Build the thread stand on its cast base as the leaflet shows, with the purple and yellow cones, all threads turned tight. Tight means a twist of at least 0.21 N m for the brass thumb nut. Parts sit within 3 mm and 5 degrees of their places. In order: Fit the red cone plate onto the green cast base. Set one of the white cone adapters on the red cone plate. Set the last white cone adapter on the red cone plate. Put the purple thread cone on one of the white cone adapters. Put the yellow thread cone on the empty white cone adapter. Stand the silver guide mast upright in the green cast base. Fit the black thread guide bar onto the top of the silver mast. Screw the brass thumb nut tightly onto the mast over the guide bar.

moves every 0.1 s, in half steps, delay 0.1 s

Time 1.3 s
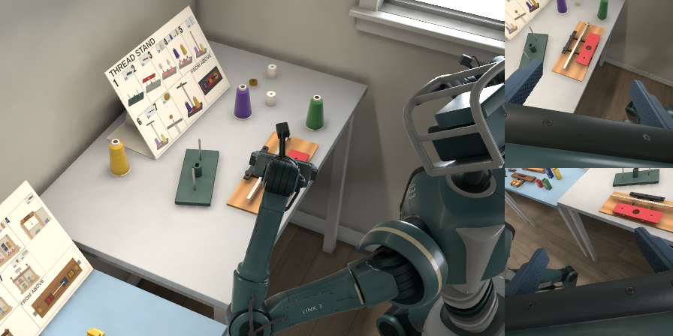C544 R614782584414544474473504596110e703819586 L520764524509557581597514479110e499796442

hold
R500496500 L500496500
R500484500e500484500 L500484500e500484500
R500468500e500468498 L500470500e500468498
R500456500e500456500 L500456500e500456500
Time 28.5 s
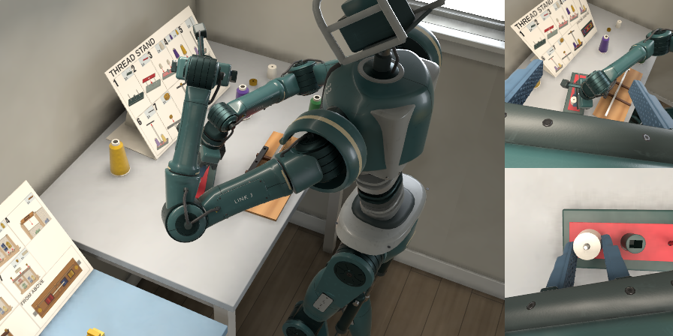C544 R464839588462592495486500599032e542792639 L476736571498557582599514492110e466768487

R502524502
R502514502
R502508502
R500502502500500500524
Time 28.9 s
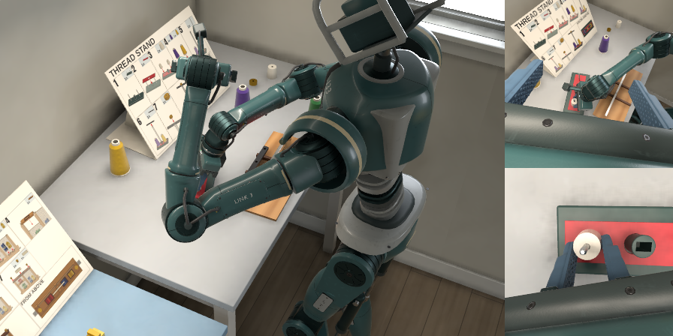C544 R464844588461592495486499599032e543794638 L476736571498557582599514492110e466768487

hold
hold
R500500500
hold
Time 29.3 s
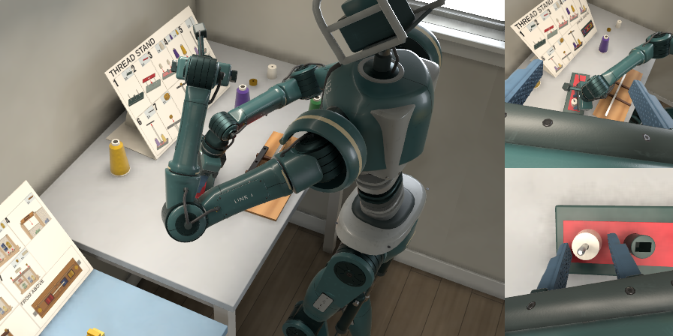C544 R464845588461592495486499599052e544795638 L476736571498557582599514492110e466768487

hold
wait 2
R500484500
R500464500
R500444500
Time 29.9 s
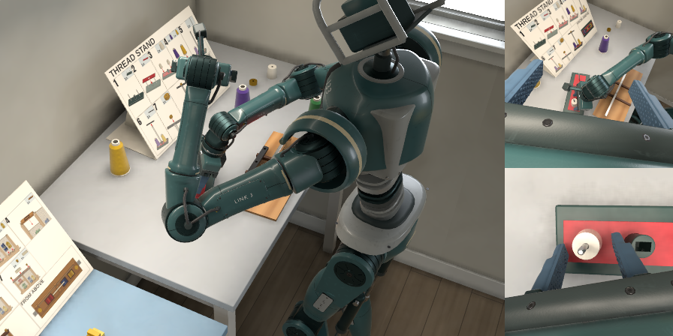C544 R464844588461592495486499599056e543794639 L476736571498557582599514492110e466768487

R501432504500502498500e491480507
R509428524500508498500
R519438545500512500500
R531458573500520500500
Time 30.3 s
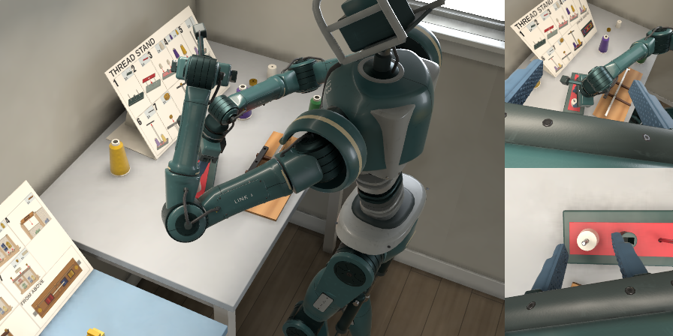C544 R465830590462592496488499599056e542790641 L476736571498557582599514492110e466768487

R539476591500524500500
R542488597500526500500
R542494597500526500500
R542496599500526500500
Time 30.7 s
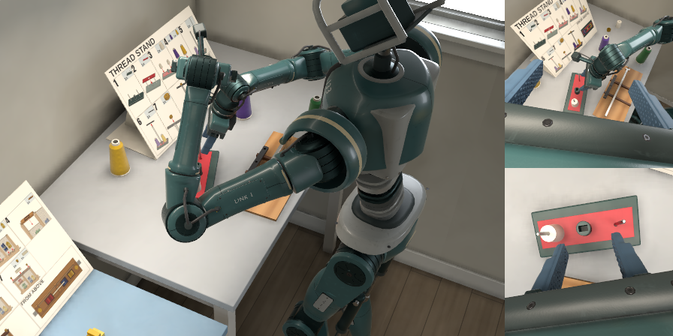C544 R472823608461592502505499600056e550789654 L476736571498557582599514492110e466768487

R544496600500528498500
R544494600500528498500
R544494600502526500500
R544494600502526500500
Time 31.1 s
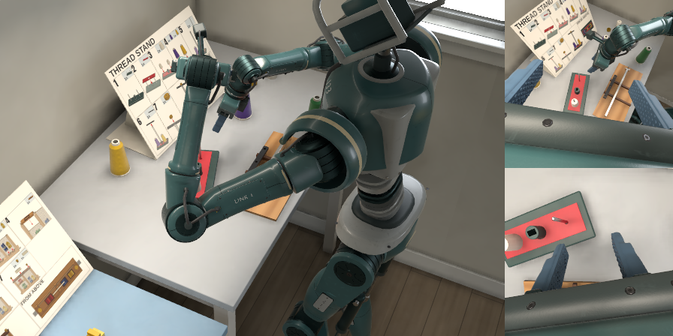C544 R481822630463592510525500597056e563789665 L476736571498557582599514492110e466768487

R544494598500526500500
R544494598500526500500
R544494598500528500500
R544494600500528500500
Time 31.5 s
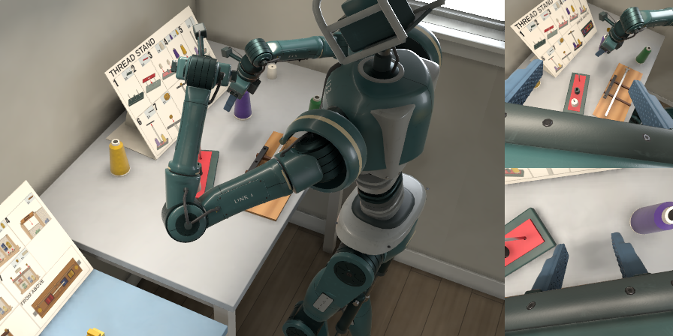C544 R491821651465592517543500590056e576787674 L476736571498557582599514492110e466768487

R544494600500526498500
R544494598500526498500
R544492600500528500500
R544494598500526500500
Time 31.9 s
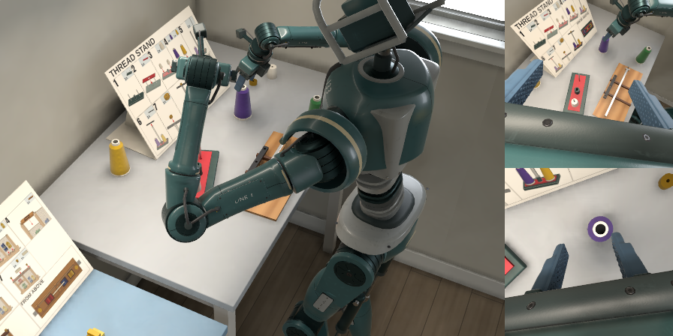C544 R500819673470592524560499580056e588783679 L476736571498557582599514492110e466768487

R546494598502526500500
R546494598502526500500
R546496598500528500500
R544504596500526500500
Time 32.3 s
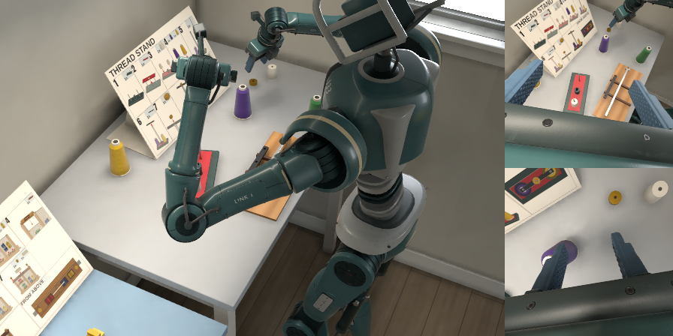C544 R509818694474592530575499566056e597780682 L476736571498557582599514492110e466768487

R542516595502526500500
R541536589502524500500
R538550581500522500500
R532562568500518500500
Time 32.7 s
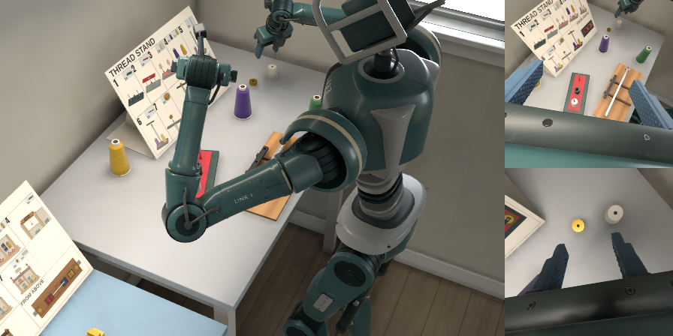C544 R518822715481592534586500550056e602778682 L476736571498557582599514492110e466768487

R526564554502514500500
R517552537502510500500
R511534522500506500500
R505516509500504500500
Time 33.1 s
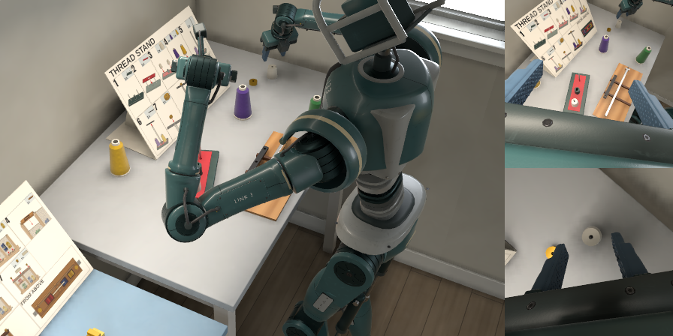C544 R524834727485592536592500540056e603781681 L476736571498557582599514492110e466768487

R502506502
hold
hold
R496514499
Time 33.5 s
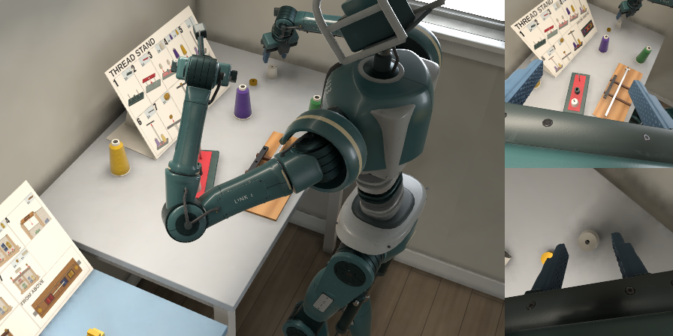C544 R524837729485592536592500539056e602782681 L476736571498557582599514492110e466768487

R494530499
R494546497
R494552499
R496546499
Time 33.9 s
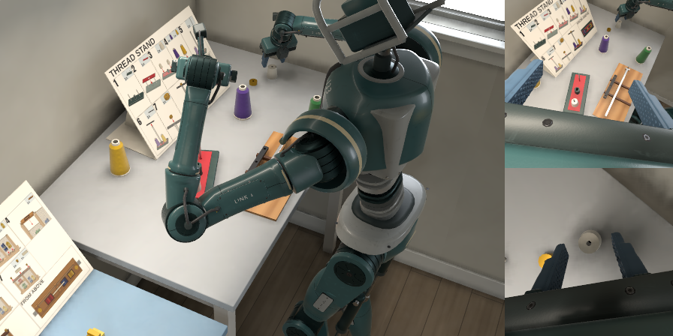C544 R523842728485592536592500539056e601784680 L476736571498557582599514492110e466768487

R498534500
R502522500
R502514498
R500506500
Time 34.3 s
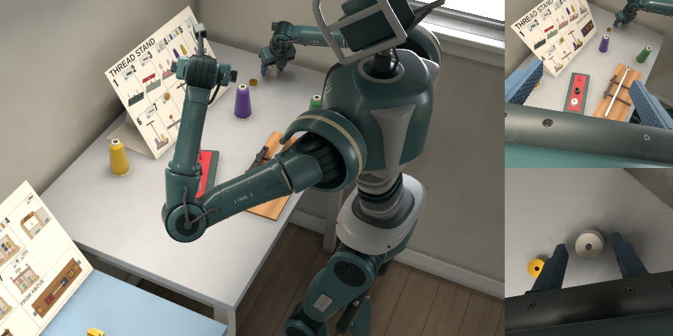C544 R523850728485592536592500539056e599787679 L476736571498557582599514492110e466768487

hold
hold
R500500500500500500460
R500500500500500500460
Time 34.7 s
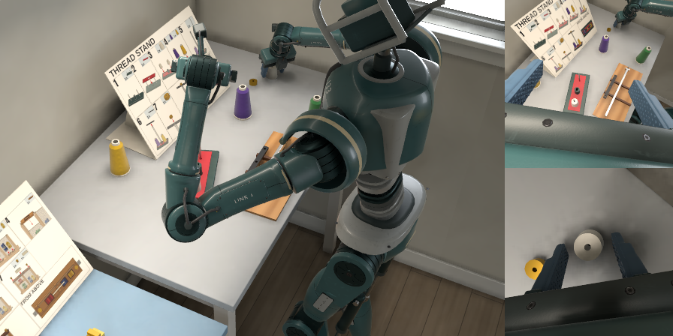C544 R523851728485592536592500539056e599787678 L476736571498557582599514492110e466768487

R500500500500500500460
R500500500500500500460
R500500500500500500463
hold
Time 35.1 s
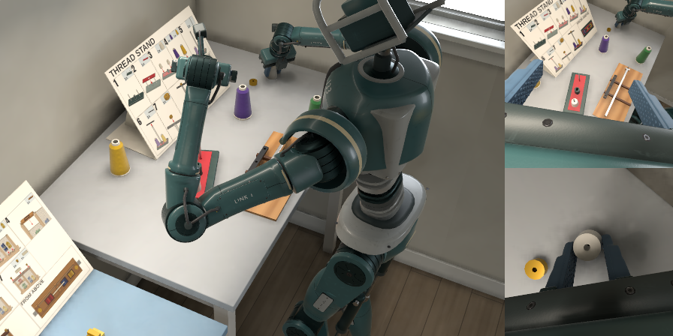C544 R523851728485592536592500539033e599787678 L476736571498557582599514492110e466768487

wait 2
R500482500
R498464498
R497442495500498500500
R492428487500496500500
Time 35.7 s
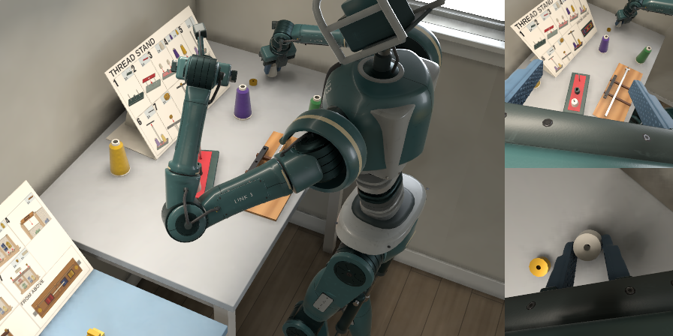C544 R523847728485592536592500539032e599786679 L476736571498557582599514492110e466768487

R484416471500494500500
R474414456500490500500
R470414445500488498500
R467418438500486498500
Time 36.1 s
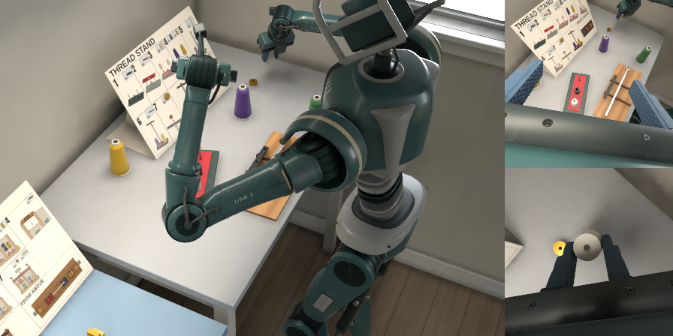C544 R520830722483592536590500543032e601781681 L476736571498557582599514492110e466768487

R460430429498484500500
R454448418498480500500
R451472410500478500500
R449492405500478500500
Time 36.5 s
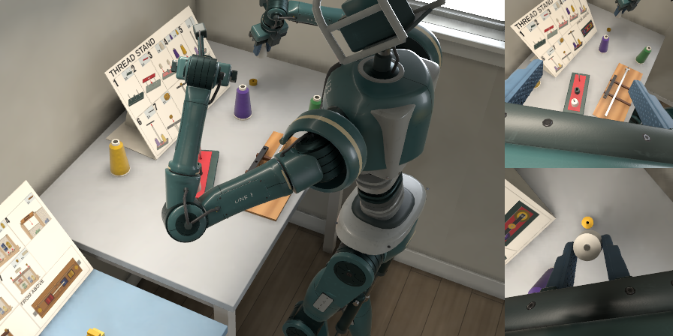C544 R512815707479592533584499554032e597778682 L476736571498557582599514492110e466768487

R447504405500478500500
R448510403500478500500
R448512403500478500500
R448512403500478500500
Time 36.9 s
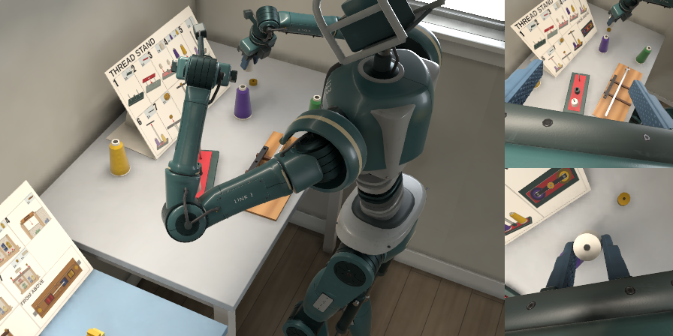C544 R501815686474592530574499567032e588781680 L476736571498557582599514492110e466768487

R448512403498478500500
R448512403498478500500
R448512403500476500500
R448510403500476500500
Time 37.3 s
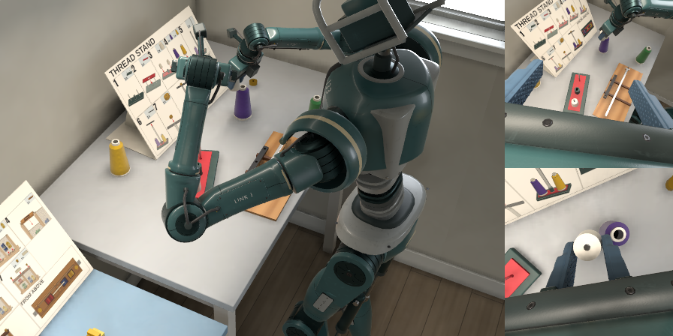C544 R490818665470592525562499578032e576785675 L476736571498557582599514492110e466768487

R450510403500478500500
R450510403500478500500
R450512403500478500500
R450512403500478500500
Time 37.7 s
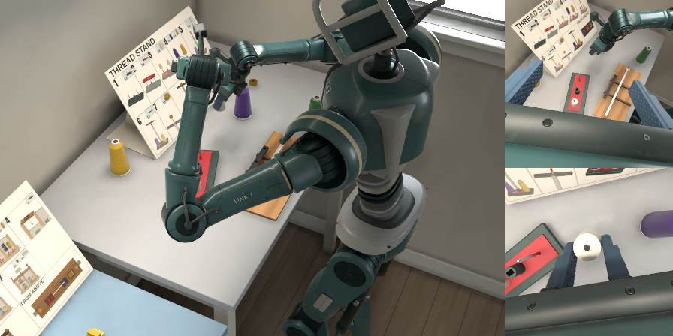C544 R479820644467592520548498588032e563787667 L476736571498557582599514492110e466768487

R451510408500478500500
R456508417500480500500
R469506439500486502500
R480504461500490502500
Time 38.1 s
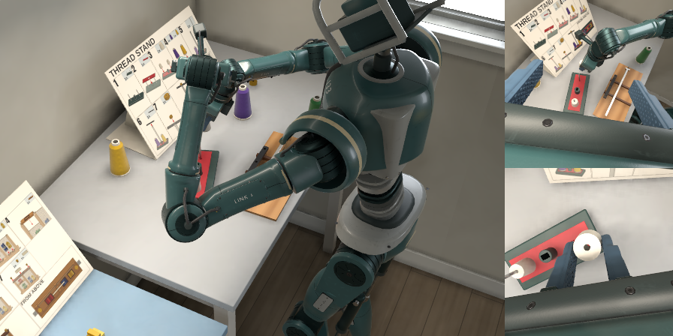C544 R469822624464592515533498594032e551787656 L476736571498557582599514492110e466768487

R491502480
hold
hold
hold
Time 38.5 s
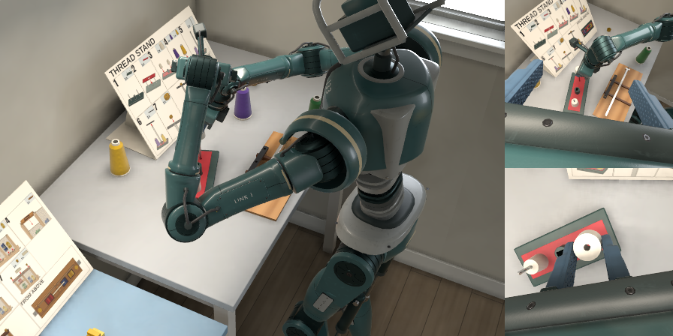C544 R467823618463592513529498596032e548787653 L476736571498557582599514492110e466768487

R500506502
R500512502
R500516502
R500514502
R500512500
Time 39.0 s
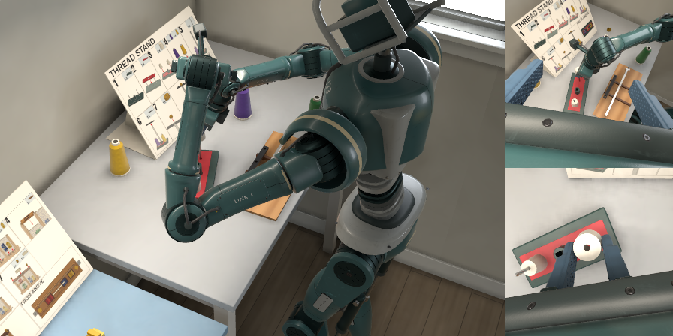C544 R467825619463592513529498596032e548788653 L476736571498557582599514492110e466768487

R500512500
R500518500
R502526500
R502538500
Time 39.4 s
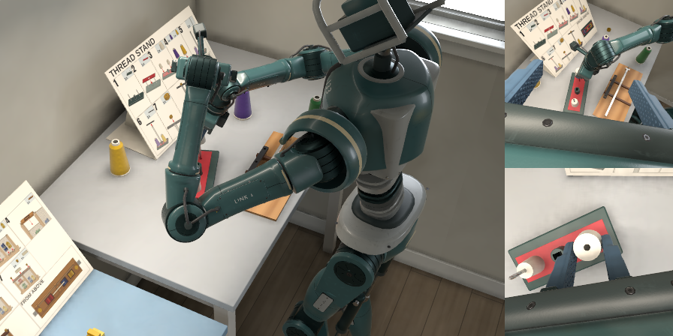C544 R467828619463592513529498596032e549789653 L476736571498557582599514492110e466768487

R500548500
R500552500
R502550500
R500540500
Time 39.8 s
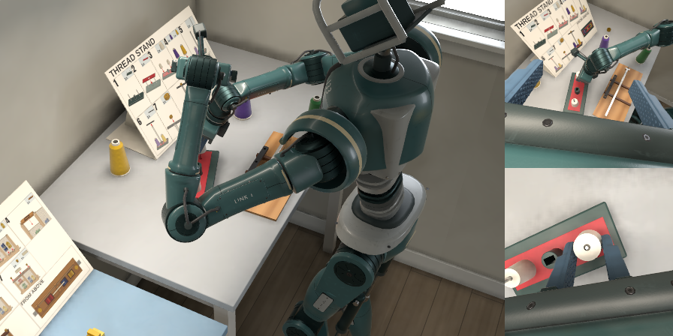C544 R467838619463592513529498596032e551793651 L476736571498557582599514492110e466768487

R500528500
R500518500
R500510500
hold
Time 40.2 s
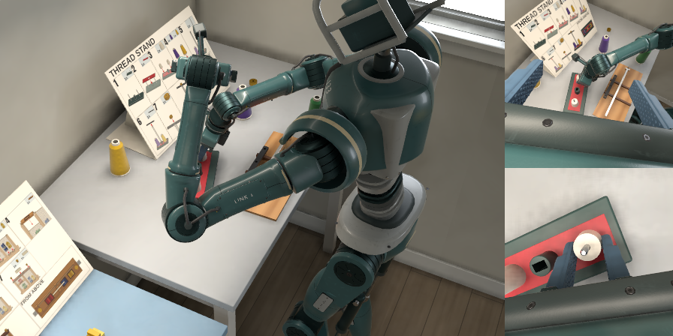C544 R467845619463592513529498596032e552795650 L476736571498557582599514492110e466768487

R500500500500500500523
hold
hold
hold
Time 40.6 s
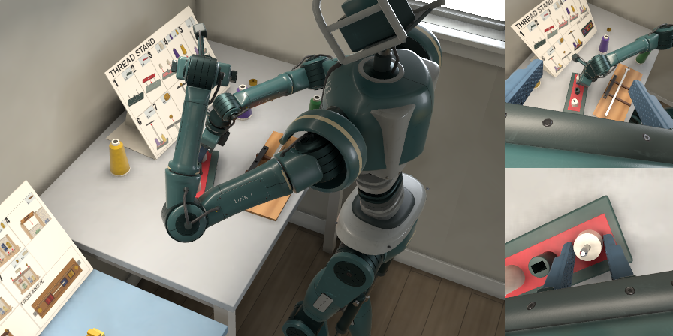C544 R467845619463592513529498596042e552795650 L476736571498557582599514492110e466768487

hold
R500500500
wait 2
R500484500
R500466500
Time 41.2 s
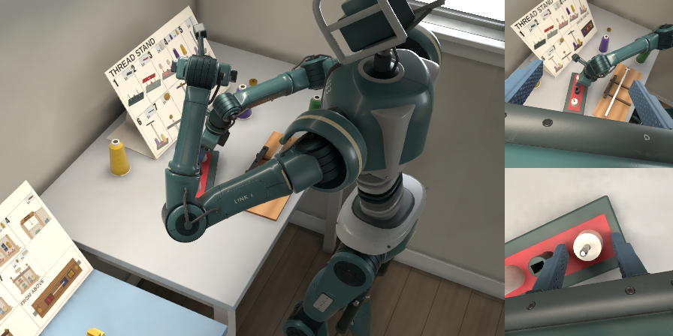C544 R467845619463592513529498596055e552795650 L476736571498557582599514492110e466768487

R500444500
R503430505
R511420520500504498500
R521424537500510498512
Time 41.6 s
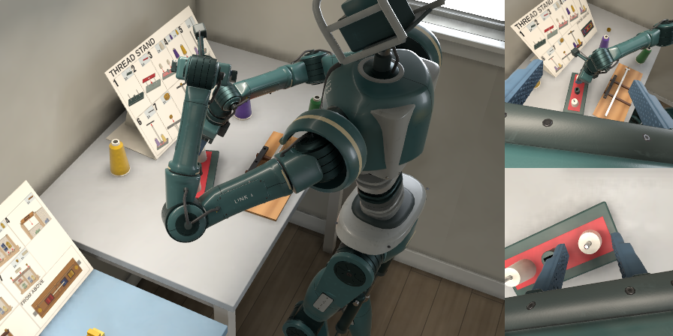C544 R467834619463592513529498596055e551791652 L476736571498557582599514492110e466768487

R533440562500514500500
R544460581498518500500
R551478591498520500500e557500549
R553490593500522500500
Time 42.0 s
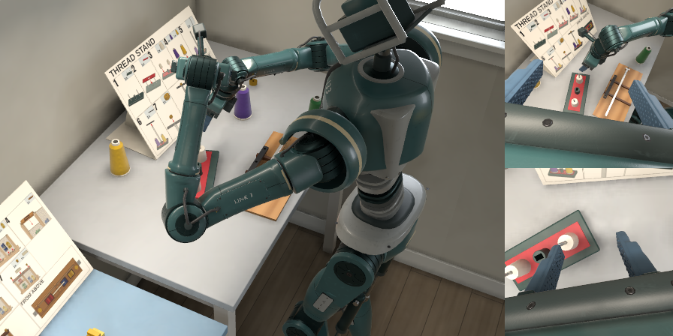C544 R474821631464592516538499592067e556786661 L476736571498557582599514492110e466768487

R555498593500522500500
R554500595500520500500
R554500595500520500500
R553498593500520500500
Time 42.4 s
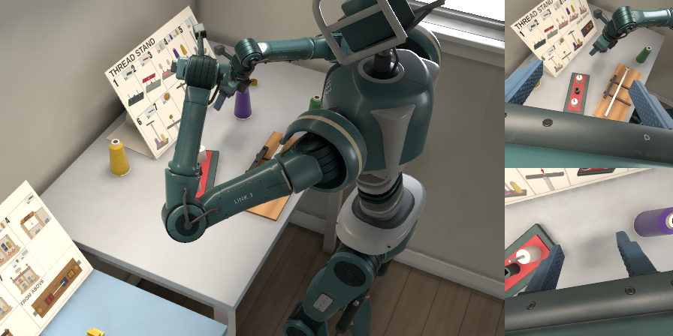C544 R485820652467592521552499585067e570786671 L476736571498557582599514492110e466768487

R551498589500520500500
R547498580500518500500
R534498560500514500500
R521500537500510500500
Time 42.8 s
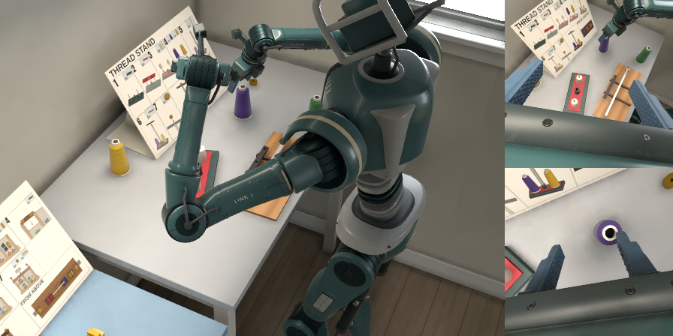C544 R496819671470592525564500577067e583784677 L476736571498557582599514492110e466768487

R511500518
hold
R500500500
hold
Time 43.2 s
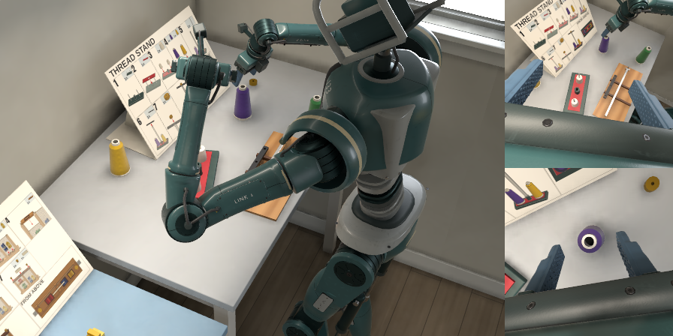C544 R499819676471592527567500574067e586784679 L476736571498557582599514492110e466768487

R498502500
R498514500
R498528498
R496542497
R496550499
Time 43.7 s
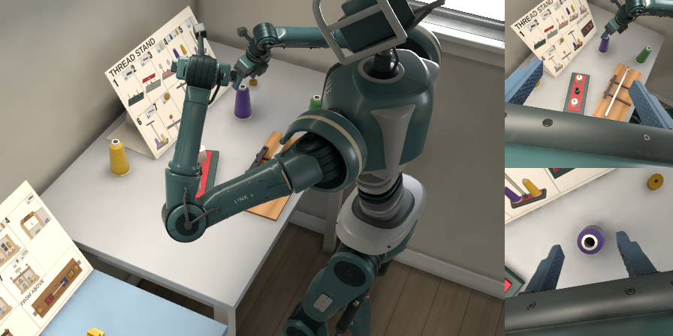C544 R498823676471592527567500574067e586785678 L476736571498557582599514492110e466768487

R498554500
R500552500500500500500
R500542500
R500530500
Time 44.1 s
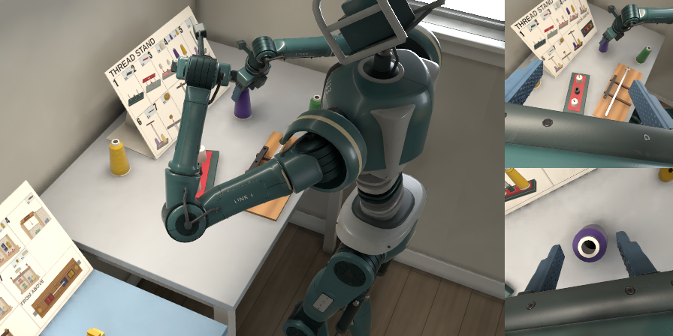C544 R498834676471592526567500574067e587789676 L476736571498557582599514492110e466768487

R500518500
R500512500
hold
hold
